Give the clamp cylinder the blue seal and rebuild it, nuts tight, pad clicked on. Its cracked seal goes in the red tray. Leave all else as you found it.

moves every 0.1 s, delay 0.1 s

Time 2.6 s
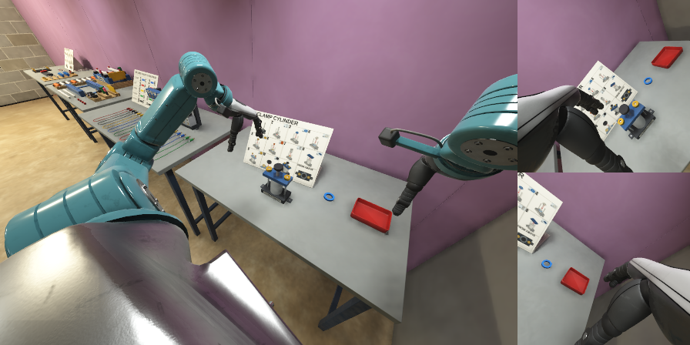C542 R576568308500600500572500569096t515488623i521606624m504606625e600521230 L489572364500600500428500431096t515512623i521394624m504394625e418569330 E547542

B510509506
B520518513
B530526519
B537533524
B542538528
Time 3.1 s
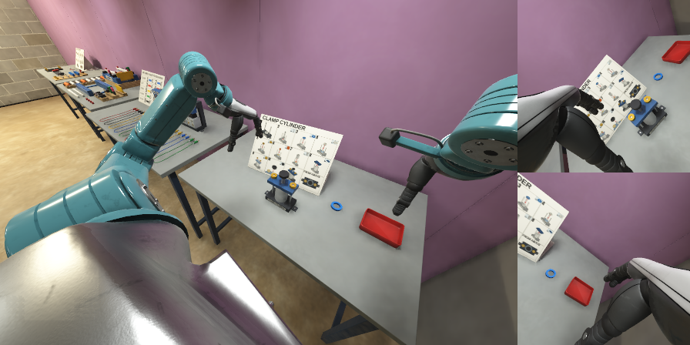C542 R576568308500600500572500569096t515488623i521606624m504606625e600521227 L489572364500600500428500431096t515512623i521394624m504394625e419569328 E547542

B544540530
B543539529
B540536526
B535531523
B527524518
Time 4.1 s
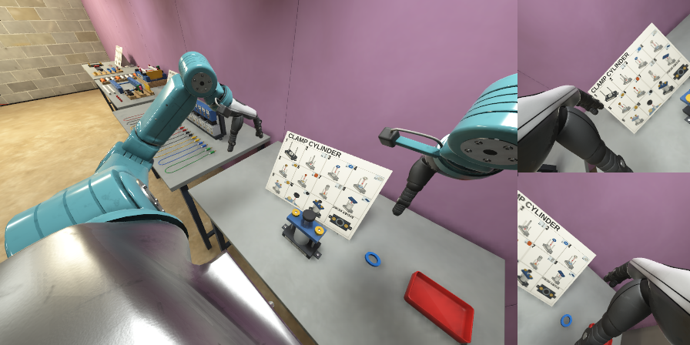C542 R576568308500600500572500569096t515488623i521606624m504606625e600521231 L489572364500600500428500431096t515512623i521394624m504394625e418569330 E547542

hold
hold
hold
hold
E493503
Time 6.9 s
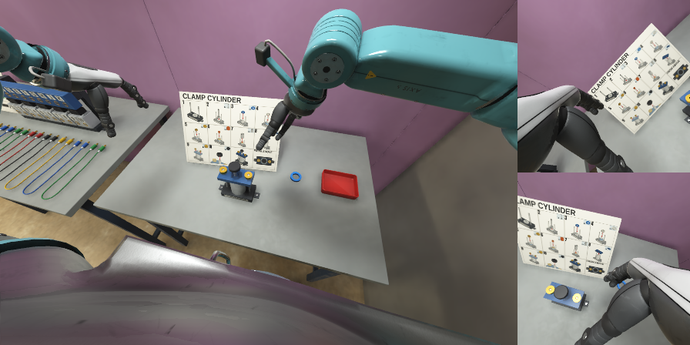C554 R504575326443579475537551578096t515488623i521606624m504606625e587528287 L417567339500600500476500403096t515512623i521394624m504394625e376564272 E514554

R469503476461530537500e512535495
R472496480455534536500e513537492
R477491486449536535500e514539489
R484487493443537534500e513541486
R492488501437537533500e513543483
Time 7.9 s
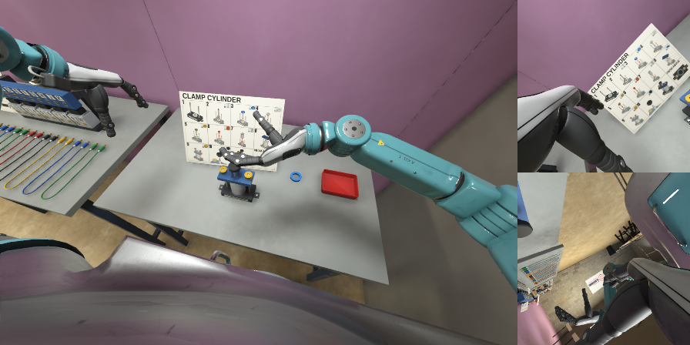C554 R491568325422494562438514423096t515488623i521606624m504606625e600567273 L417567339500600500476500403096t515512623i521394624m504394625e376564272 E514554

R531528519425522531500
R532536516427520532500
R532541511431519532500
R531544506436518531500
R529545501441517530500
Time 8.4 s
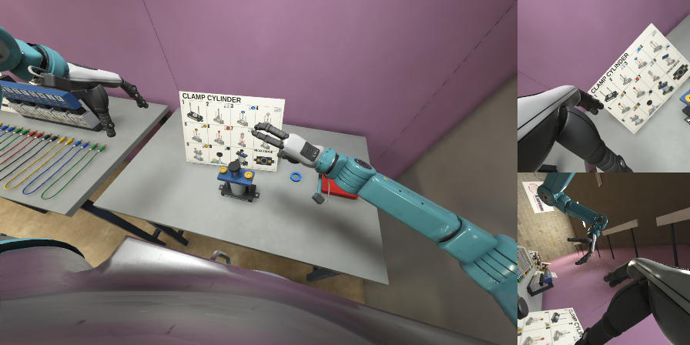C554 R508587334436548560445417508096t515488623i521606624m504606625e605582258 L417567339500600500476500403096t515512623i521394624m504394625e376564272 E514554

R527545497446517528500
R524542494451516526500
R521539491457514523500e502509476
R518535490464513520500e503506480
R515530490470512516500
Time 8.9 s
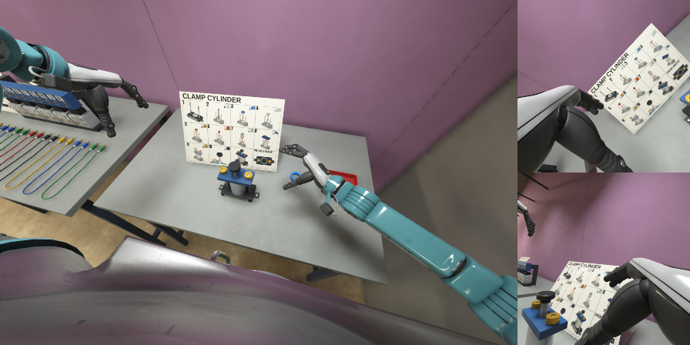C554 R521610330422556529495449586096t515488623i521606624m504606625e606590243 L417567339500600500476500403096t515512623i521394624m504394625e376564272 E514554

R511524491476510513500
R508517493483507509500
R505510495490504505500
R502504497
R500501499499500500500
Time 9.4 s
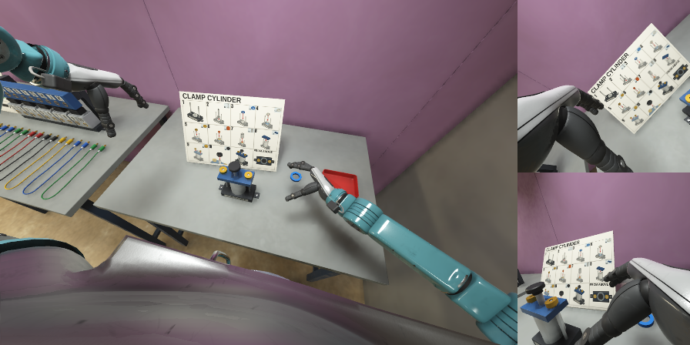C554 R525620326416550522514481597096t515488623i521606624m504606625e607592236 L417567339500600500476500403096t515512623i521394624m504394625e376564272 E514554

R500500500500500500500
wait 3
L501501501
L504503501
L508505502499499499500e503502504
L512507504498499498500e504503507
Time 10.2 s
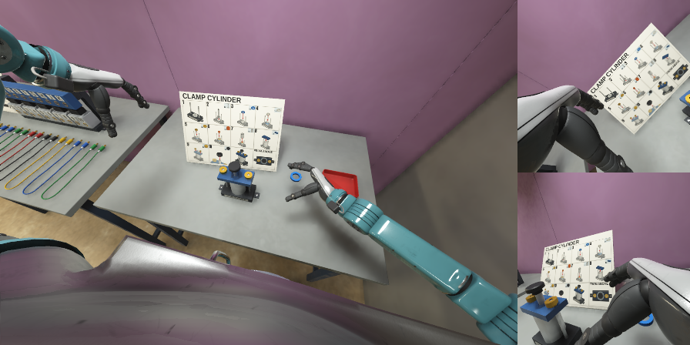C554 R525620326416550522514481597096t515488623i521606624m504606625e607592236 L418568340500600500476500403096t515512623i521394624m504394625e376564272 E514554

L516509505498499498500e505504508
L520511505498499498500e505504509
L524512505499499497500e507505510
L528514505498499497500e509505513
L531515505498499498500e510504515
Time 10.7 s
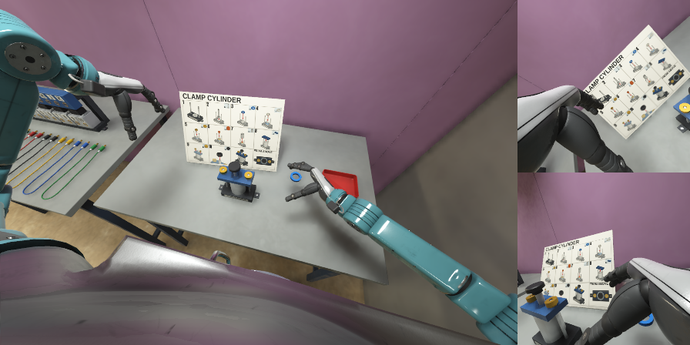C554 R525620326416550522514481597096t515488623i521606624m504606625e607592236 L427573342504600497478498402096t515512623i521394624m504394625e379566277 E514554

L534515505498499498500e510503516
L536515503e511502517
L537514502499500498500e511501517
L538515500e512499518
L538515499e512497518
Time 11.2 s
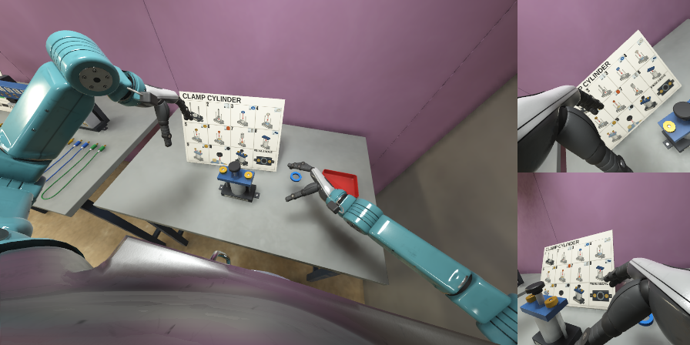C554 R525620326416550522514481597096t515488623i521606624m504606625e607592236 L445581344507600493479495402096t515512623i521394624m504394625e385567286 E514554

L538514497e513495518
L536513495501501500500e512494517
L533514494e512492517
L529514494501501501500e511491516
L525513494502501502500e511490515
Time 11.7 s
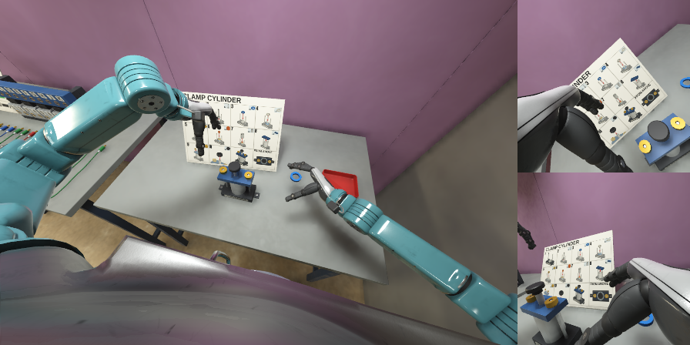C554 R525620326416550522514481597096t515488623i521606624m504606625e607592236 L464589342507600494479496402096t515512623i521394624m504394625e392564296 E514554

L522512493502501502500e510490514
L519511493502501501500e509490512
L515510494502501501500e508490510
L512510494502501502500e507490509
L509509495502501502500e506491508
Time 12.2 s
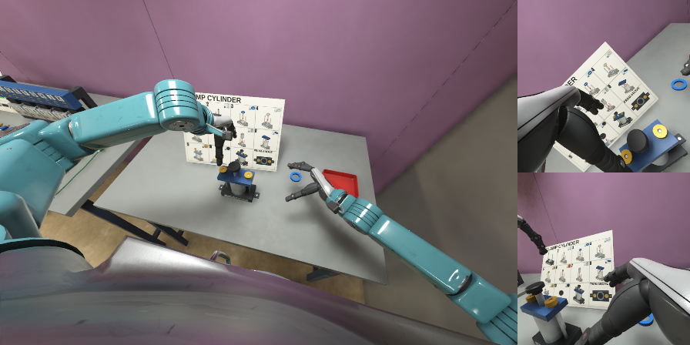C554 R525620326416550522514481597096t515488623i521606624m504606625e607592236 L475595339503600497477498403096t515512623i521394624m504394625e397559303 E514554

L506507496e505492506
L504505497501500501500e505493505
L503504498501500501500e502496503
Le502498502
hold
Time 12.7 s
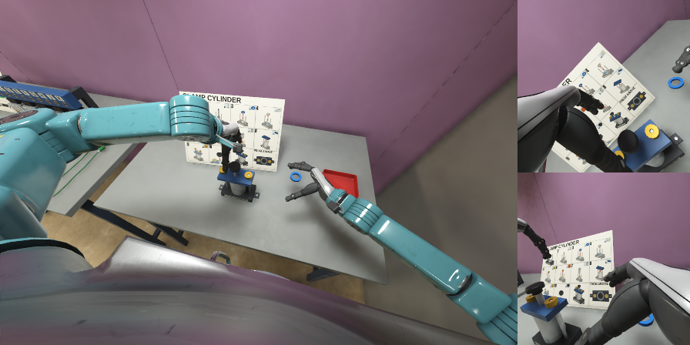C554 R525620326416550522514481597096t515488623i521606624m504606625e607592236 L479598338500600500477500403096t515512623i521394624m504394625e399555306 E514554

hold
hold
hold
Rt500505501i500495501m500494500 L500508500t500495501i500505501m500506500
Rt500511501i500489501m500489500 L500517500t500489501i500511501m500511500
Rt500511501i500488501m500488500 L500519500t500489501i500512501m500512500
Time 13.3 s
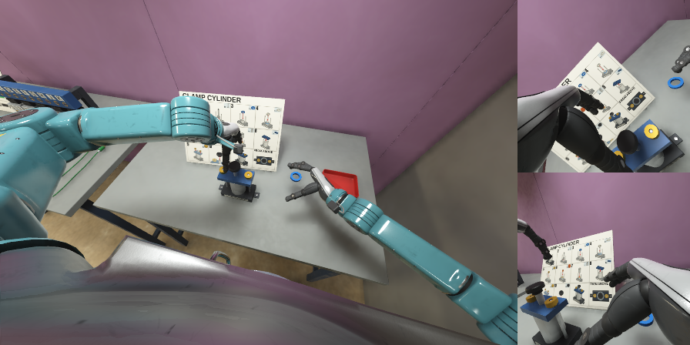C554 R525620326416550522514481597096t515489623i521604625m504605625e607592236 L479599338500600500477500403096t515511623i521396625m504395625e399556306 E514554

Rt500513500i500488500m500488500 L500515500t500487500i500512500m500512500
Rt500512500i500489500m500488500 L500509499t500488500i500511500m500512500
Rt500512500i500489500m500488500 Lt500488500i500507500m500504500
Rt500511500i500489500m500488500 L500500500t500498500i500500499m500501500
Rt500512500i500494500m500497500 Lt500496500i500503500m500502500
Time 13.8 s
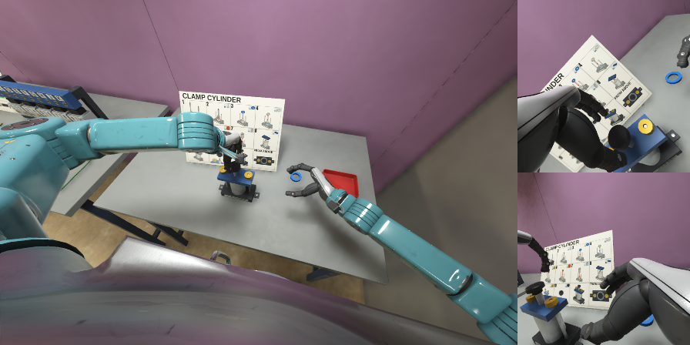C554 R525620326416550522514481597061t515509624i521584626m504585625e607592236 L479606337500600500477500403062t515491624i521415626m504413625e399559305 E514554

Rt500499500i500499500m500499500 Lt501481498i500513499m500509499
Rt500501500i500499500m500498500 Lt500501500i500501500m500501500
Rt501513498i500488498m500493499 L500503500t500502500i500500501m500503500
Rt500501500i500499500m500499500 L500511500i500497500
Rt500498500i500502500m500499500 L500517500
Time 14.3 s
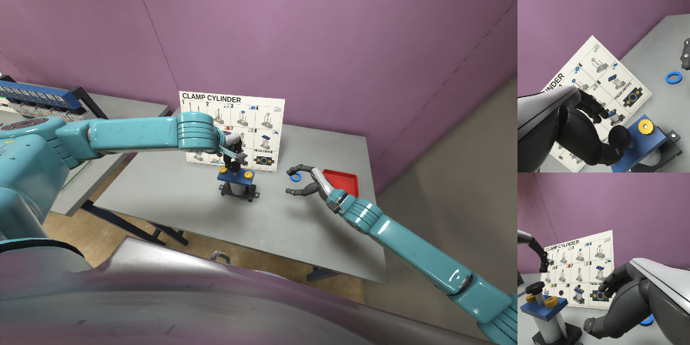C554 R525620326416550522514481597043t515518624i521575625m504578625e607592236 L479606337500600500477500403053t516486624i521418625m504416625e399559305 E514554

Rm500501501 L500519500
L500516500
L500509500
hold
Rm500500499
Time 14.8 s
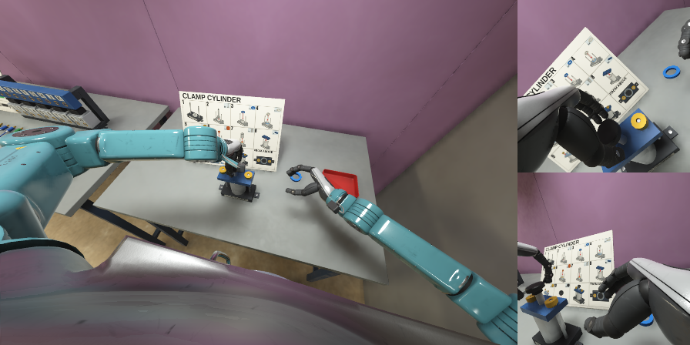C554 R525620326416550522514481597046t515516624i521577625m504577626e607592236 L479614337500600500477500403053t516487624i521419625m504419625e400562304 E514554

hold
Lt500498500i500502500m500502500
Lt500492500i500507500m500507500
Lt500488500i500512500m500512500
Lt500498500i500501500m500501500
Lt500487498i500508499m500503499
Lt502473492i499516496m500507497
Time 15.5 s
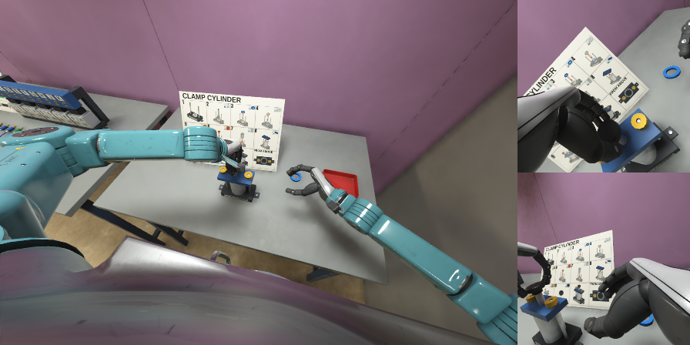C554 R525620326416550522514481597046t515516624i521577625m504577625e607592236 L479614337500600500477500403039t516480625i521426625m504425625e400562304 E514554

L500499500t504461485i499525492m500513496
L500493500i499525492
L500484500t504463485i499528491m501515496
L500476500
R500500500 L499472500i499527492m501514496e499485504
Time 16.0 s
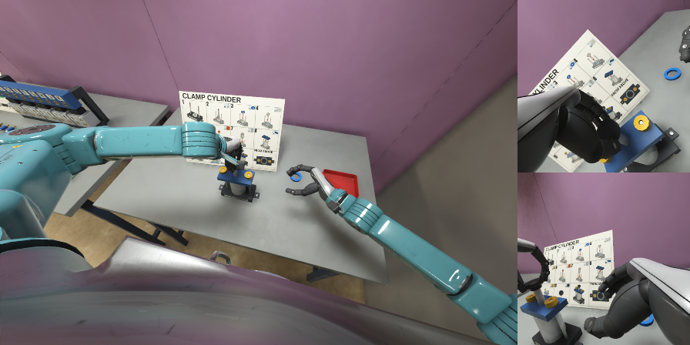C554 R525620326416550522514481597046t515516624i521577625m504577625e607592236 L479610337500600500477500403033t516476624i521428625m504427625e400561304 E514554

L487473496t503466487i499523493m500512496e487482496
L470482490t503469489i500521494m500511497e472482483
L457492486t502473491i500519495m500510497
L452497484t502475492i500518495m501509497
L451503483t502476493i499517496m501509498
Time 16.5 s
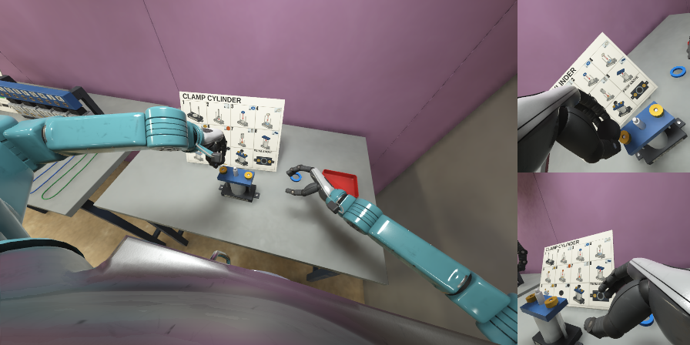C554 R525620326416550522514481597046t515516624i521577625m504577625e607592236 L465601333500600500477501403034t515476624i522428625m504427625e389553298 E514554

R500500500 L452509483t502477493i499516496m501508498
L460522486
L471536491
L484547496t502474492i499518495m500509497
L494551498t502473492i498519495m500510497
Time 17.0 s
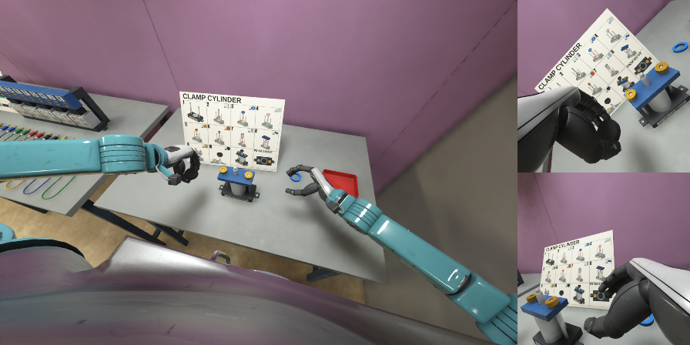C554 R525620326416550522514481597046t515516624i521577625m504577625e607592236 L445612326500600500477500403034t515477624i522428625m504427625e373545277 E514554

L499553499t503472491
L500553500
L501551500e511523511
L501547500
L500539500
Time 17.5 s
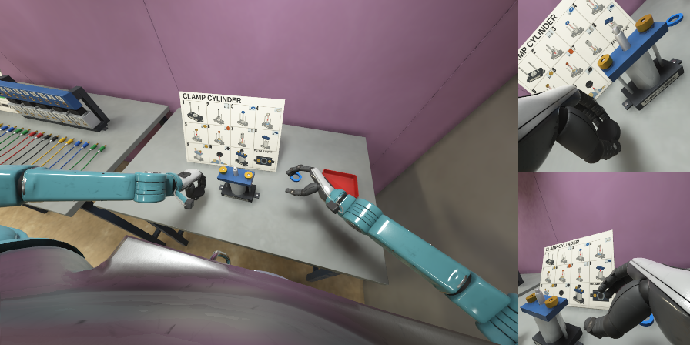C554 R525620326416550522514481597046t515516624i521577625m504577625e607592236 L445640326500600500477500403034t515477624i521428625m504427625e377555280 E514554

L500532499
L500522500
L500515500
L500508500
hold
